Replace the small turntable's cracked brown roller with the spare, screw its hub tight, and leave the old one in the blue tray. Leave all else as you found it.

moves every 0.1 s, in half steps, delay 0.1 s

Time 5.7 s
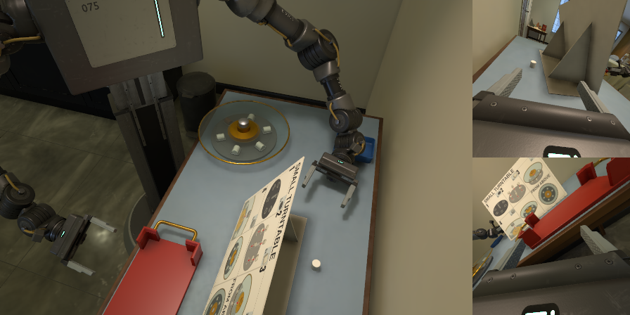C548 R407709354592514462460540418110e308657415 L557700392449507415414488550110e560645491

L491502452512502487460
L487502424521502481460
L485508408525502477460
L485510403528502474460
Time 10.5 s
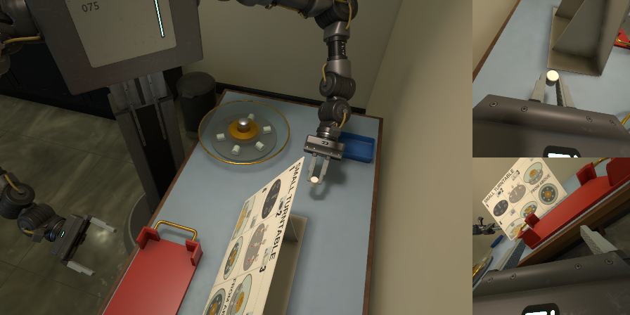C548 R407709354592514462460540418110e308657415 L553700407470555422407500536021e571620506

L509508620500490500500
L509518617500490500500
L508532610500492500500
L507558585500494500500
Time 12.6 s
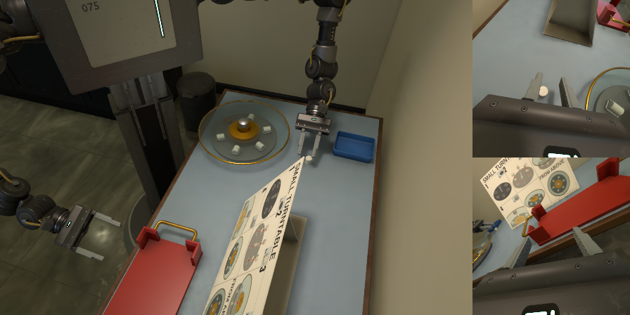C548 R414703359593527473466527410076e304652409 L549706435473556422406500533040e570610518

R536468532486476529500 L408492431514538494500
R535466530486478529500 L407494435517538491500
R533466529488478527500 L406492445518536490500
R532466530488476527500 L406490457518534487500
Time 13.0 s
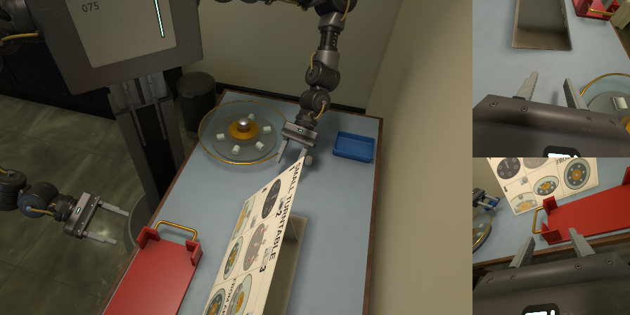C548 R421697365589542484477513404068e303649400 L532704421458564436416500555052e571616511

R532468530488476527500 L402488467518534484500
R527474524489480523500 L405486478519532483500
R520480517493486516500 L408484486521530481500
R510488510496492510500 L413482486521528478500
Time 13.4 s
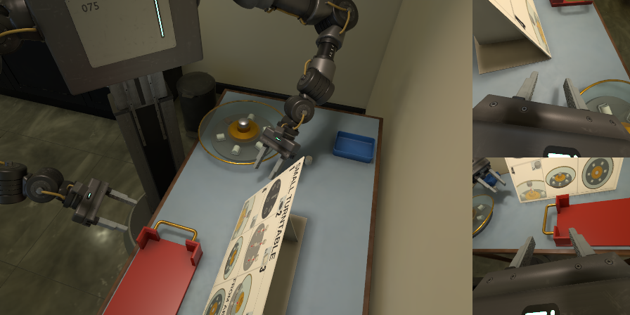C548 R428690371582557493491501400068e309648388 L511701414453577457433500574052e571627494

L419480480521528476500
L429478470519526474500
L438478460519526471500
L450478451518524470500e461488304
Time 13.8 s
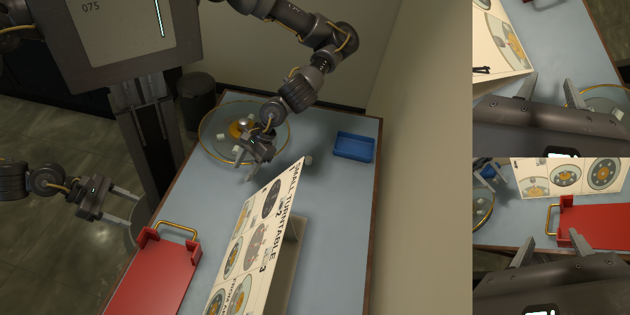C548 R428689372580560494493500400068e310648386 L496697410460588475447500585052e566634465

L457478447518522470500e454454297
L465478444516522469500e445428306
L469478443518522467500e434416317
L475478440515520467500e422406336
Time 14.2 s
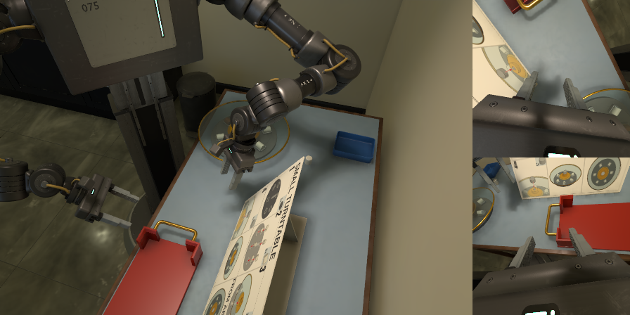C548 R429689372580560495493500400068e310648386 L488694401474596488459500591052e559627437

L479478441512518467500e412406357
L483480451509516470500e416416389
L488486463508514477500e429434421
L493492479504508487500e458460457
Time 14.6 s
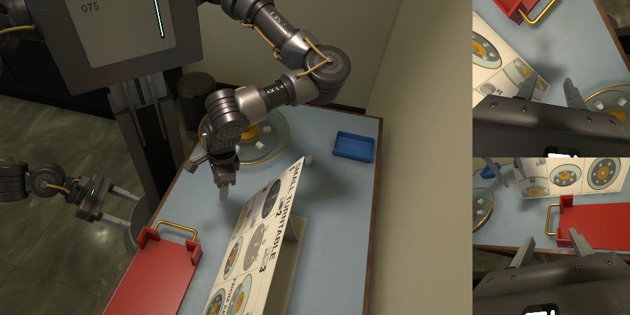C548 R428689372580560495493500400068e310648386 L484690389494600498471500596052e544610409

hold
hold
hold
hold
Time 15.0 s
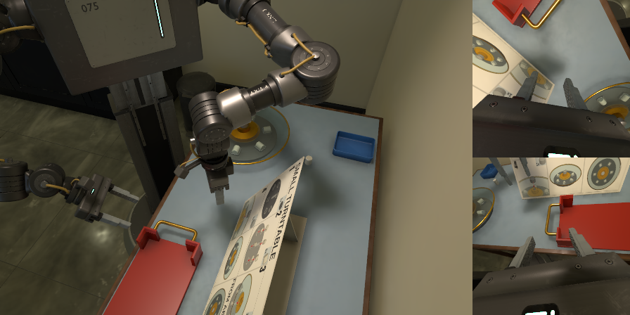C548 R428689372580560495493500400068e310648386 L483689387500600500475500597052e538605403

B500500501
B498500506
B495500517
B491500530
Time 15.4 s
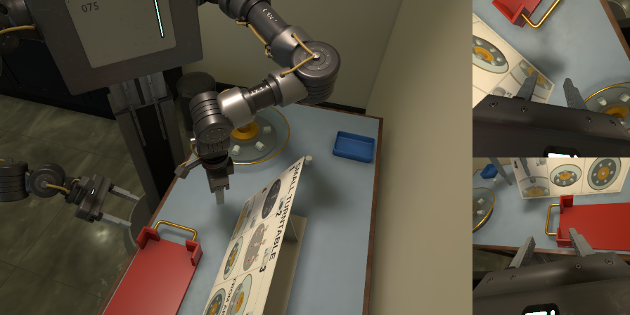C548 R429689372580560495494500400068e311648386 L483689387500600500474500597052e538605404

R503498503 L503498503 B488500543
L503498503 B485499554
R503498503 B482499564
L500500503 B479499571
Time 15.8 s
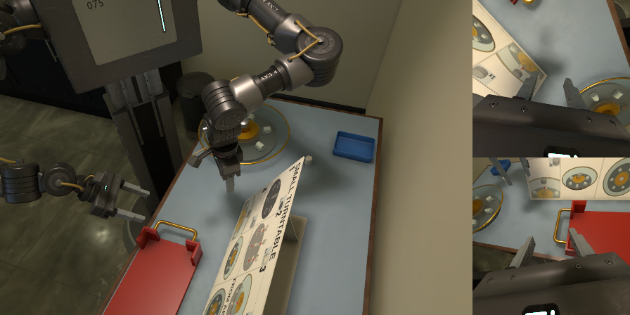C548 R439689379580560506507500400068e322648375 L492689401500600500462500592052e544605430

R500500503500498500500 L500500503 B478498576
B477498581
B476498583
B476498579
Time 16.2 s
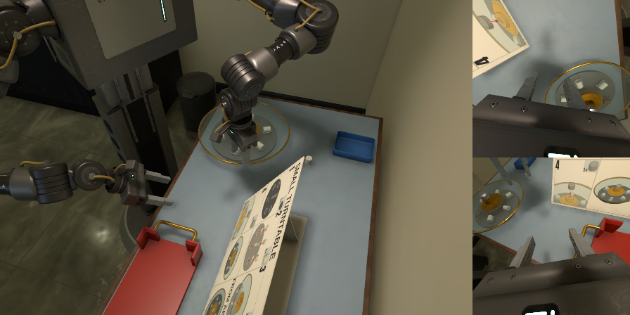C548 R452689391577560522527500404068e336648366 L499689423500600500445500583052e546605457

B477498579
B479498573
B480499567
B483499558
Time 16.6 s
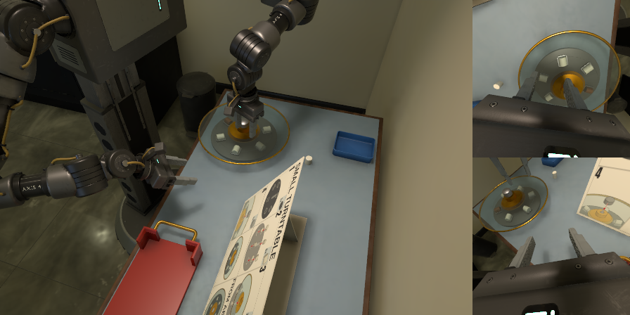C548 R465689411569560540550500413068e361648357 L502689453500600500426500567052e538605501

B486499548
B489499538
B493500524
R500500497 L500500497 B497500511
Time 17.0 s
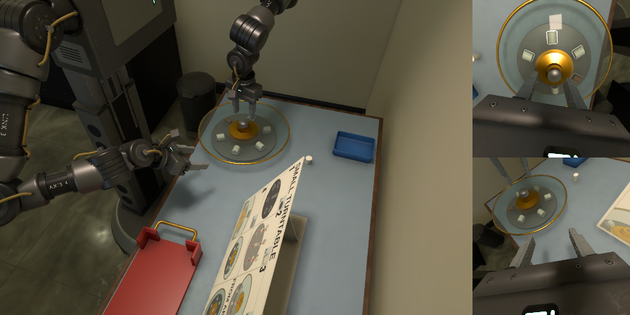C548 R469689422564560549561500421068e371648355 L501689469500600500418500557052e532605518

R499500496500502500500
hold
hold
hold
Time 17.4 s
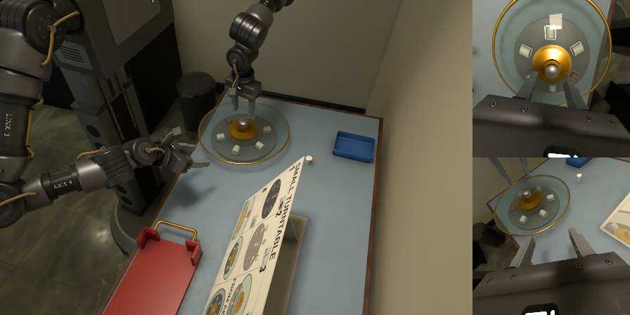C548 R469689422564560549561500421068e371648355 L501689469500600500417500556052e531605518

L500522506e499504499
L500546508500498500500e497508497
L499560507e497506494
L499554504e497506494
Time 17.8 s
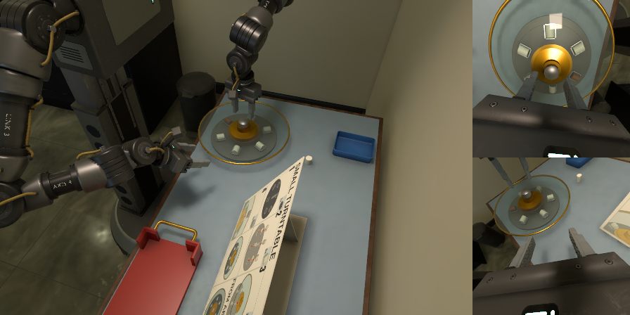C548 R469689422564560549561500421068e371648355 L501693470500600500417500556052e531605518

L500540503e496508493
L499528501e496514499
L500516500
L500510500
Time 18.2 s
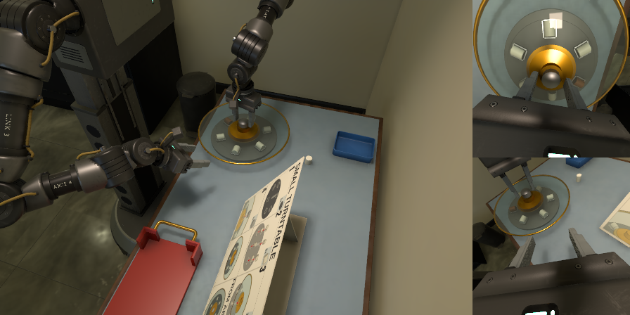C548 R469689422564560549561500421068e371648355 L501702471500600500417500555052e530608517

hold
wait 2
L500498500500500500471
hold
hold
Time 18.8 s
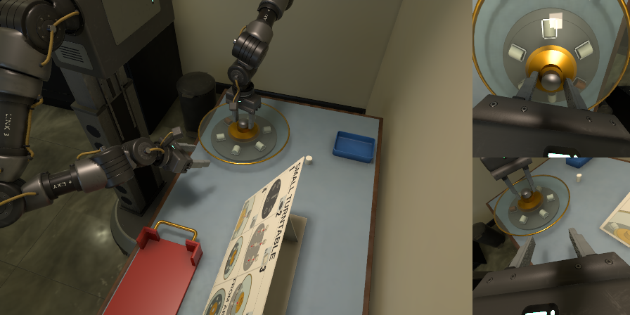C548 R469689422564560549561500421068e371648355 L501703471500600500417500555052e530608517

hold
hold
hold
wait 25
L499500501500456500500e500498497
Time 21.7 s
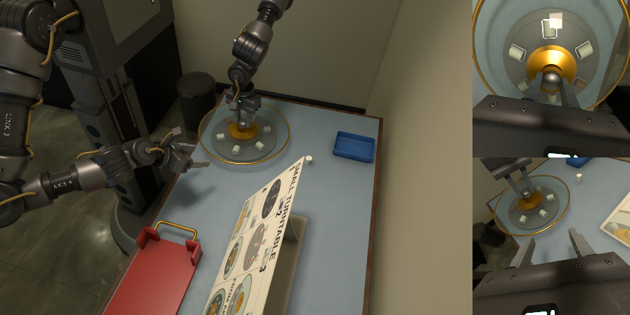C548 R469689422564560549561500421068e371648355 L501703471500600500417500555034e530608517

L499500501500412500500e500494494
L499500501500384500500
L499500501500382500500e499506501
L499500501500382500500e500498497
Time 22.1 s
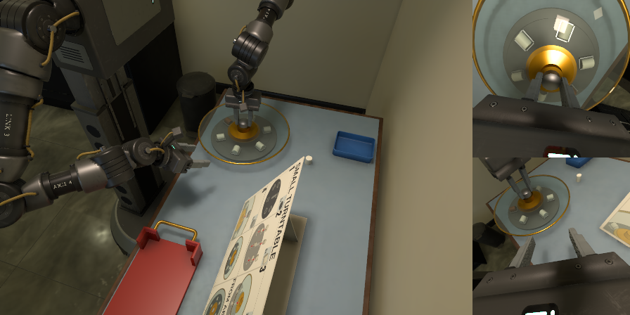C548 R469689422564560549561500421068e371648355 L501703471500600500401500513034e530608517

L499500501500384500500
L499500501500386500500e499502499
L499500501500384500500e500496497
L499500501500384500500
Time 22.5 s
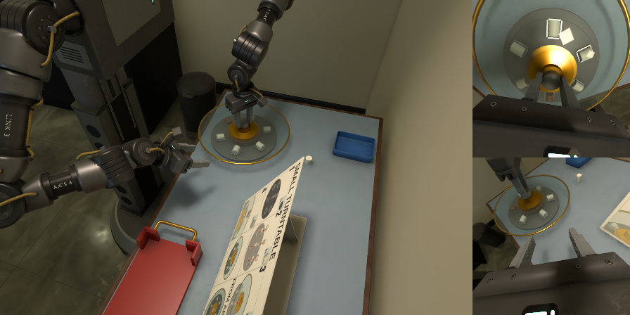C548 R469689422564560549561500421068e371648355 L501703471500600500427500431034e530608517

L499500501500384500500e500504503
L499500501500384500500e500498497
L499500501500384500500
L499500501500384500500e499506501
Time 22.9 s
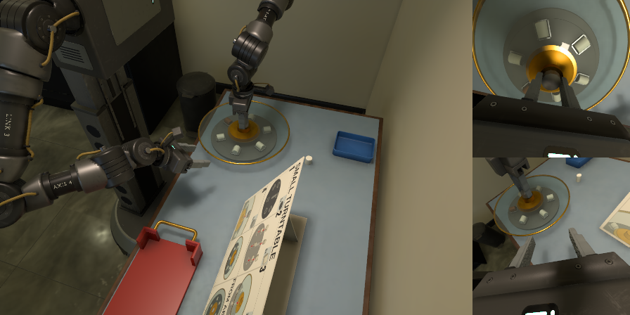C548 R469689422564560549561500421068e371648355 L501702471500600500497500400034e530608517

L499500501500384500500e501494499
L499500501500384500500
L499500501500384500500e500504503
L499500501500382500500e500500500
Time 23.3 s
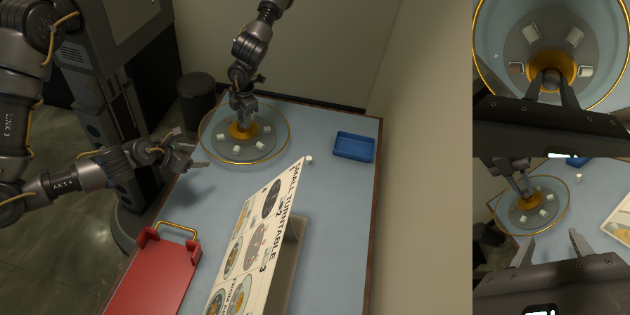C548 R469689422564560549561500421068e371648355 L501702471500600500561500421034e530607516

L499500501500384500500e501494499
L500500500500384500500
L500500500500384500500e500504503
L500500500500390500500e501494499
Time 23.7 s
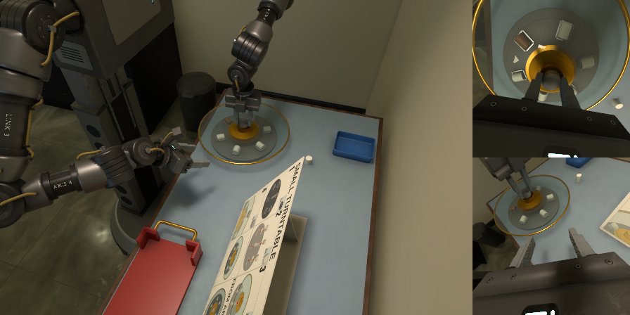C548 R469689422564560549561500421068e371648355 L501702471500600500599500486034e530608517

L500500500500404500500
L500500500500432500500
L500500500500460500510
L500500500500484500509
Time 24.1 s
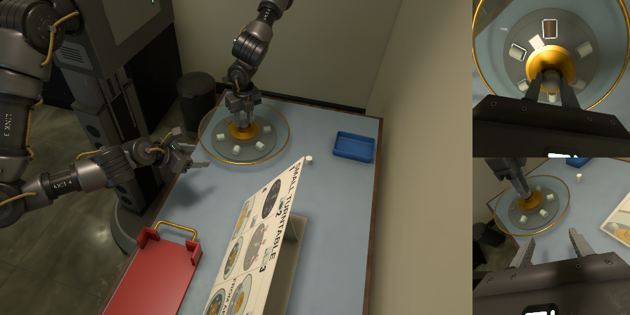C548 R469689422564560549561500421068e371648355 L501702471500600500587500549034e530608517

hold
L500500500
L500500500500508500500
L500500500500544500500
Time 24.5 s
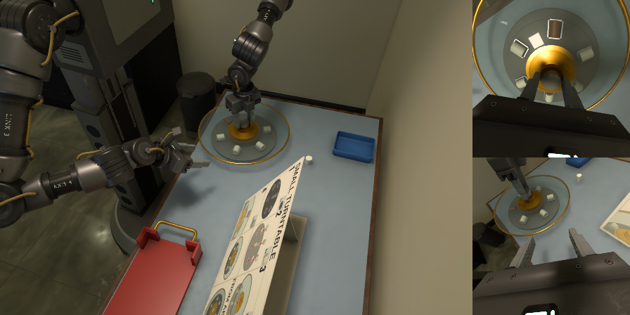C548 R469689422564560549561500421068e371648355 L501702470500600500583500555043e530609517

L500500500500586500500e503480491
L500500500500612500500
L499500501500618500500
L500498500500620500500e503476489
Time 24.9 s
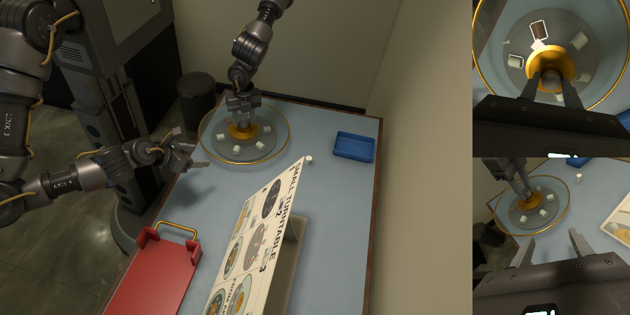C548 R469689422564560549561500421068e371648355 L501703471500600500599500511043e530606516

L500498500500620500500
L500500500500618500500e501472484
L499500501500618500500
L500500500500618500500
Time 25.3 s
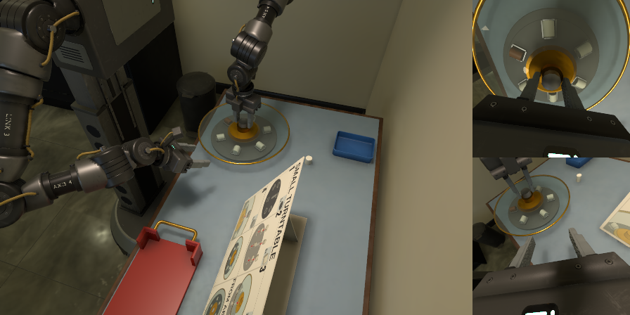C548 R469689422564560549561500421068e371648355 L501703471500600500570500429043e530600512

L500500500500620500500
L500500500500620500500e498476484
L500498500500620500500
L500498500500618500500
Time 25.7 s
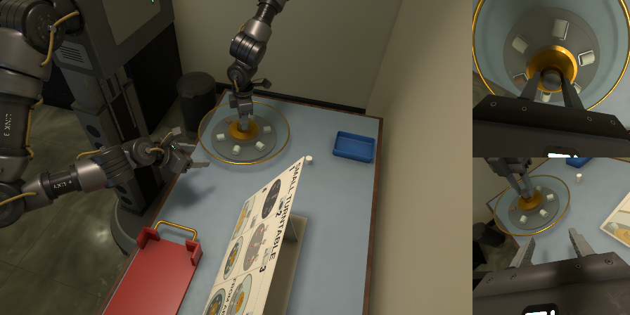C548 R469689422564560549561500421068e371648355 L501703471500600500507500400043e530597510

L500500500500618500500e500494497
L500500500500618500500
L500500500500620500500
L500500500500620500500e501498501
